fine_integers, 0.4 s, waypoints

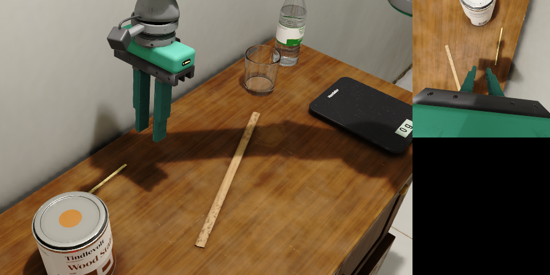R 243 -700 990, 13 2 -99, 5 -100 -2, 30. Camera 657 -231 1537, -57 -47 -67, -66 75 3
24308,-69957,99003,-31158,-692,-2017,2968

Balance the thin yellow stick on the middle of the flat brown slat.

32463,-76020,90678,-31224,-851,-2681,2969
